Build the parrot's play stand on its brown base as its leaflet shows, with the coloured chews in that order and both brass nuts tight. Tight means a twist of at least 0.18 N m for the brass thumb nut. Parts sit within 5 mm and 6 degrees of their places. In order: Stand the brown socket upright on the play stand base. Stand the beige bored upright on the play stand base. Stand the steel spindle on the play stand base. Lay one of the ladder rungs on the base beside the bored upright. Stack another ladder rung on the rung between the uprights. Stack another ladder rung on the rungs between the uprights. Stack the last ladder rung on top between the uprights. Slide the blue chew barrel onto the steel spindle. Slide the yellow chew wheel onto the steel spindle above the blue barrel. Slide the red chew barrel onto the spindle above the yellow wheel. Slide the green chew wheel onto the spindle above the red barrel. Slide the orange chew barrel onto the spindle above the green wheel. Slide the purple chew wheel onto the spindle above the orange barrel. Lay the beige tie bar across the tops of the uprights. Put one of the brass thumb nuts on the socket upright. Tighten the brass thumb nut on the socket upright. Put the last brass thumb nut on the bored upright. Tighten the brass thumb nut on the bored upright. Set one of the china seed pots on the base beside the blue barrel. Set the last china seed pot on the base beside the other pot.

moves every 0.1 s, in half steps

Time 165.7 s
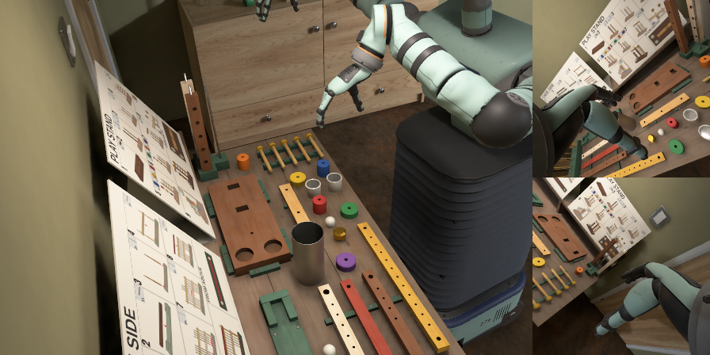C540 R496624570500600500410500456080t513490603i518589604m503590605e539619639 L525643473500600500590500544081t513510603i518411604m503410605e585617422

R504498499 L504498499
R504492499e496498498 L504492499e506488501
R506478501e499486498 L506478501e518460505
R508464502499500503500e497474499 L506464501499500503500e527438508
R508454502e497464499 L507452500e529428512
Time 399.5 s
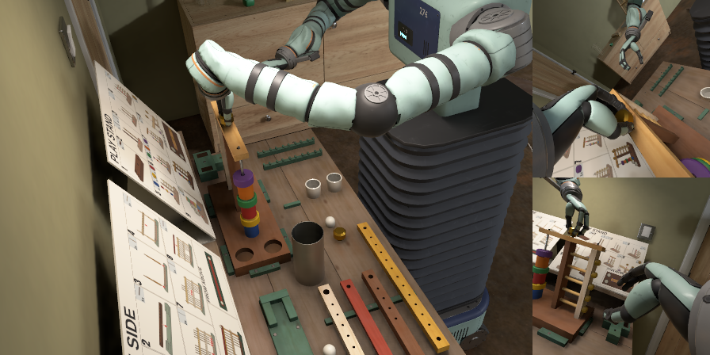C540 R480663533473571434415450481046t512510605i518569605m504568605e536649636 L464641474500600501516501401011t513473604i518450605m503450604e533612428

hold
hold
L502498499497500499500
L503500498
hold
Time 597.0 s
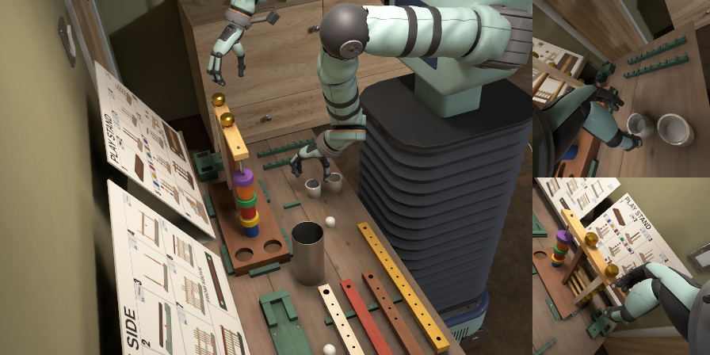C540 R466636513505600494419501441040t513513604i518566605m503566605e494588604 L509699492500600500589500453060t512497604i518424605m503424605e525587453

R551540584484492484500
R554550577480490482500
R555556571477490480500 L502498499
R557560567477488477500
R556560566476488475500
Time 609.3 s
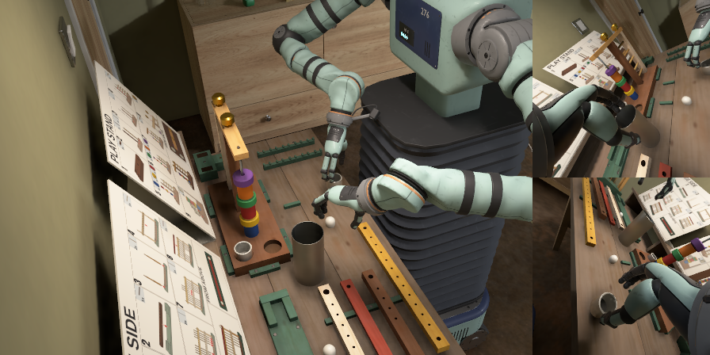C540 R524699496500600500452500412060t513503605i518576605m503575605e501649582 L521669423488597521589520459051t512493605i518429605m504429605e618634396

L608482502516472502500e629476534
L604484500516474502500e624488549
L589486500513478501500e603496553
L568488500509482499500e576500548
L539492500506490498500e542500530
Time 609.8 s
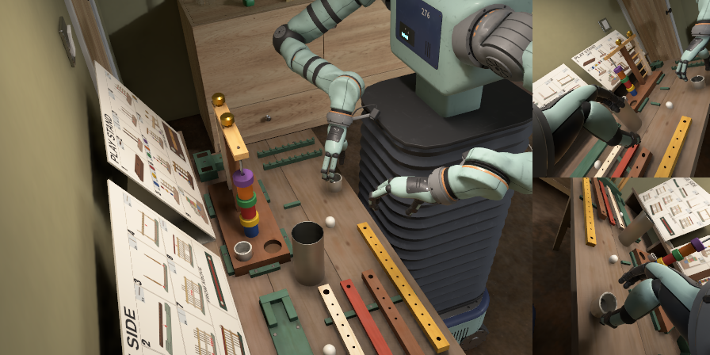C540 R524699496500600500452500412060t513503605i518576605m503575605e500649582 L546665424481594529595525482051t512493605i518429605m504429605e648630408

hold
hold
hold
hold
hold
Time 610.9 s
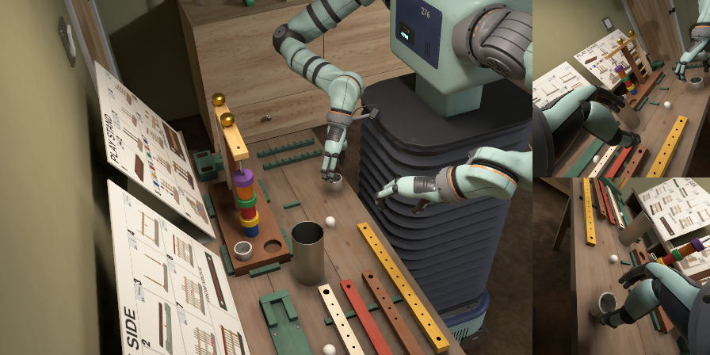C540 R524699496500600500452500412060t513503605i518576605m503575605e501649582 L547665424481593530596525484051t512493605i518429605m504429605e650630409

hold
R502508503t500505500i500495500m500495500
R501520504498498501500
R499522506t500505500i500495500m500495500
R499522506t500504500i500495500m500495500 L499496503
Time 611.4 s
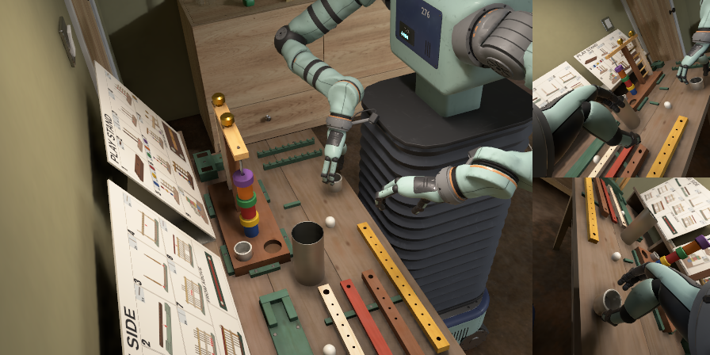C540 R524703496499600500452499412050t513508605i518571605m503570605e502650583 L547665424481593530596525484051t512493605i518429605m504429605e650630409

R499522503t500504500i500495500m500495500
R499520503t500504500i500495500m500495500
R501512504t500504500i500495500m500495500
Rt500504500i500495500m500495500
R501496502t500504500i500495500m500495500
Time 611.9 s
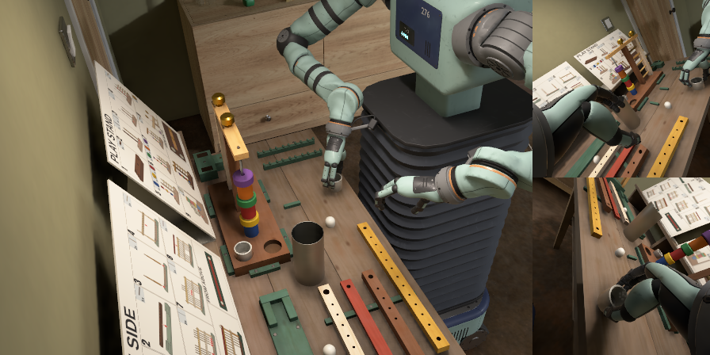C540 R524708497499600500452499412038t513513605i517564605m503563605e503652584 L547665424481593530596525484051t512493605i518429605m504429605e650630409

Rt500504500i500495500m500495500
Rt499500500i500499500m500499500
Rt500505499i500498499m500499499
Rt500509499i500496499m500498499
R501494502t501512498i500494499m500497499
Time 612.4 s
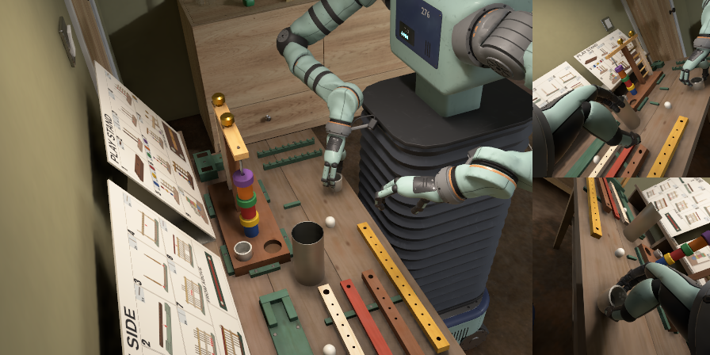C540 R524707496499600500452499412034t513514604i518561605m503561605e503652584 L547665424481593530596525484051t512493605i518429605m504429605e650630409

R501472502e487484495
R499446498t501511498i500492499m501495499
R487438485
R474442469
R463462452502502499500
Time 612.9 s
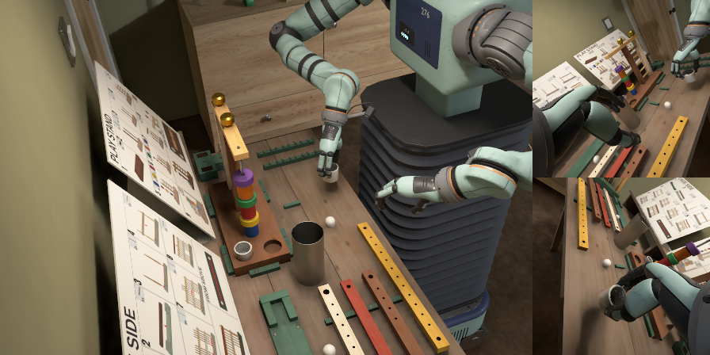C540 R521696492499600500452499412033t513515604i518561605m504561605e498646580 L547665424481593530596525484051t512493605i518429605m504429605e650630409

R454480439500504500500
R445490426500504500500
R438494419499504498500e494476434
R436494415497504499500e499476431
R436494415498504501500
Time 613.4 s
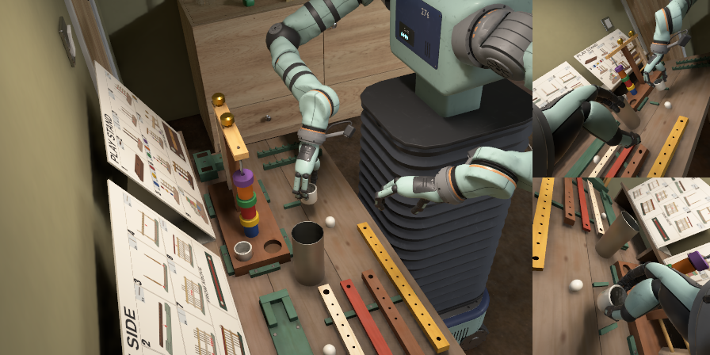C540 R503693469501600500449501414033t513515604i518561605m504560605e497640563 L547665424481593530596525484051t512493605i518429605m504429605e650630409

R436494415498504501500
R437494417497504502500
R439496420497504502500
R442498425498504501500
R453502440
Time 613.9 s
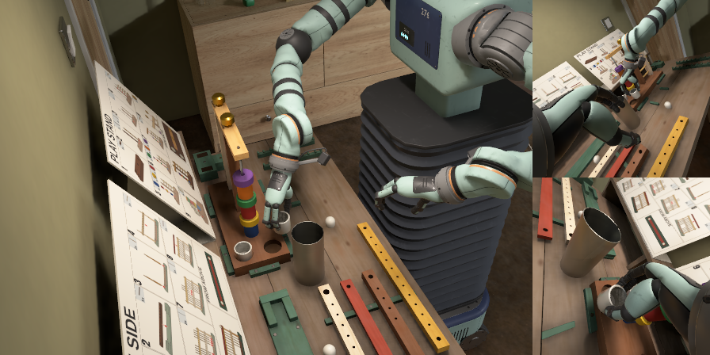C540 R487693446501600500446501416033t513515604i518561605m504560605e503635541 L547665424481593530596525484051t512493605i518429605m504429605e650630409

R467508457t502512499e534482439
R482520476498502504500e528486455
R493530493e521498471
R498520501e513502487
R499506503
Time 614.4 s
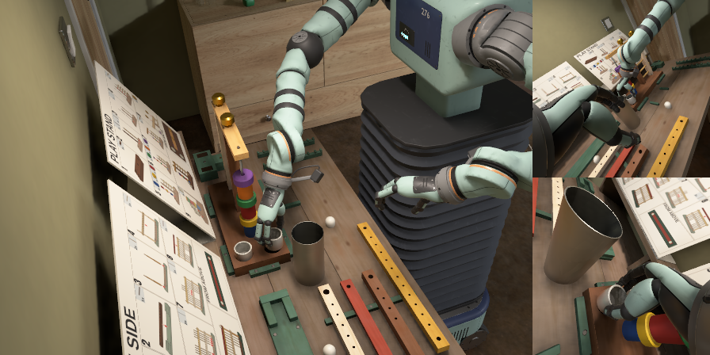C540 R483698441500600500445500416033t514515605i518561605m504560605e510632531 L547665424481593530596525484051t512493605i518429605m504429605e650630409

hold
hold
hold
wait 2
R500496507
hold
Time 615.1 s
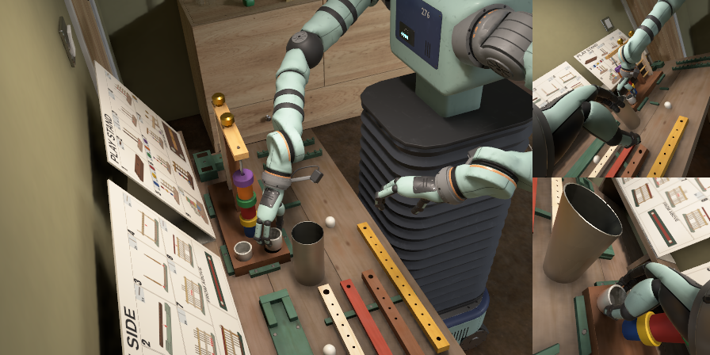C540 R483698442499600500445499416033t514515605i518561605m504560605e510632531 L547665424481593530596525484051t512493605i518429605m504429605e650630409

hold
hold
R501494504502500499500
R499492506
Re497490492
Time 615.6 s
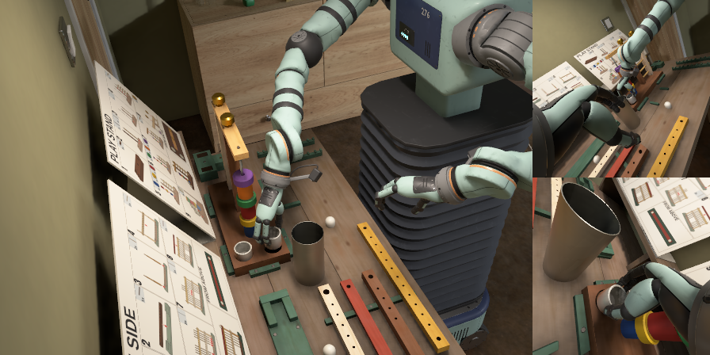C540 R482698442500600500445500416033t514515605i518561605m504560605e509632531 L547665424481593530596525484051t512493605i518429605m504429605e650630409

hold
R501496502501500502500
hold
R502496503
hold
hold
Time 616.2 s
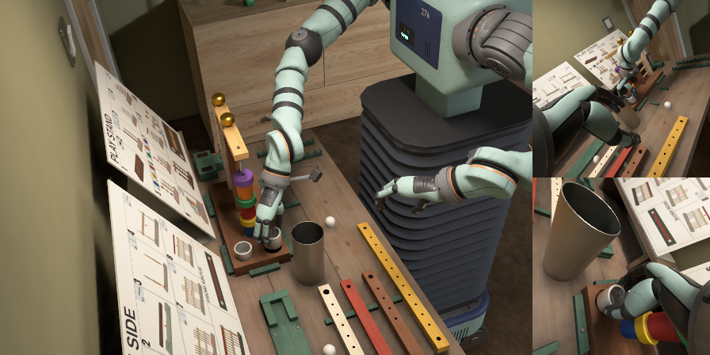C540 R482698442499600501445501416033t514515605i518561605m504560605e509631531 L547665424481593530596525484051t512493605i518429605m504429605e650630409

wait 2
R502498503
R502502503
R502506503
R502508503
R501508502
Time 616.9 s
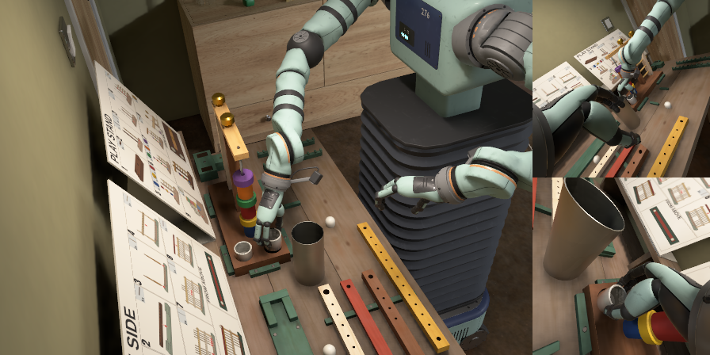C540 R482700442499600501445501416033t514515605i518561605m504560605e510632530 L547665424481593530596525484051t512493605i518429605m504429605e650630409

R502510503
R501512504
R501510504
hold
hold
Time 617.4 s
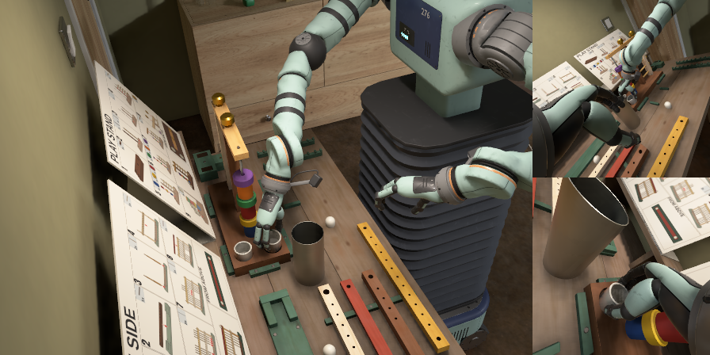C540 R482701442499600501445500416033t514516605i518562606m504561605e511633530 L547665424481593530596525484051t512493605i518429605m504429605e650630409

hold
R503496505
R502490503497500499500
R499488503488500501500
R498488504477500501500
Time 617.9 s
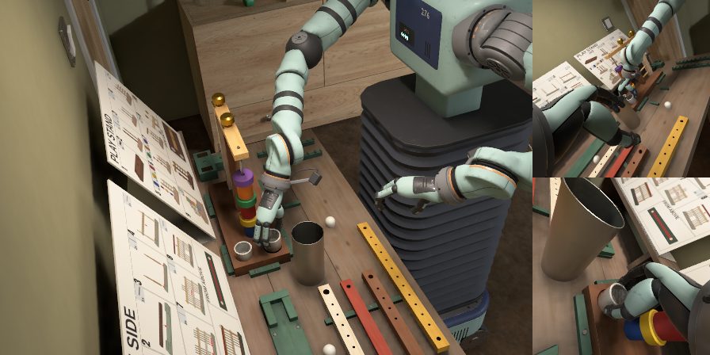C540 R482700442499600495445495417033t514515605i518561606m504560605e509633532 L547665424481593530596525484051t512493605i518429605m504429605e650630409

R501492504
hold
R502496503498500501500
hold
hold
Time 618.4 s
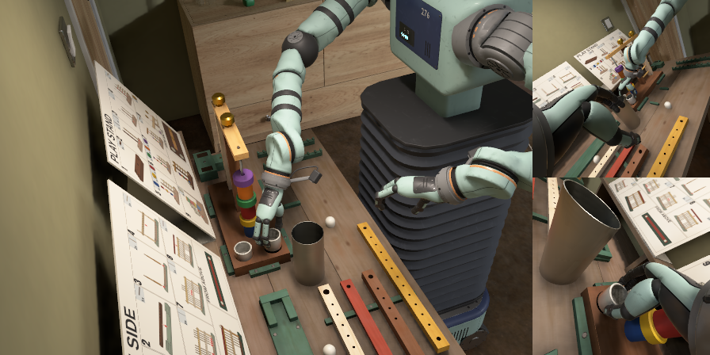C540 R482700442499599490445491417033t514515605i518561606m504560605e507634535 L547665424481593530596525484051t512493605i518429605m504429605e650630409

hold
R501496502
R501498502
R501500502
R501502502
R501504502
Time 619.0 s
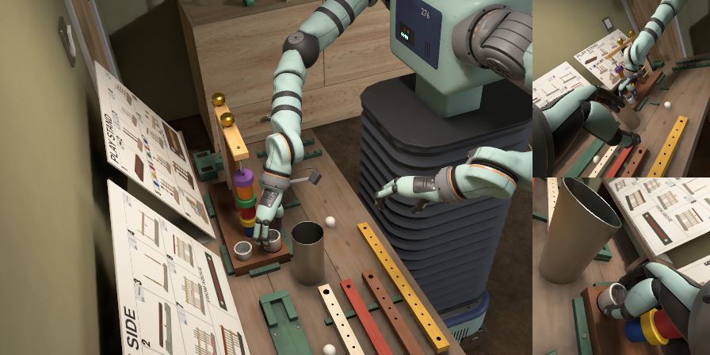C540 R482701442499599490445491417033t514515605i518561606m504560605e508634535 L547665424481593530596525484051t512493605i518429605m504429605e650630409

R502504503
hold
hold
Rt500511497i499491498m500497499
hold
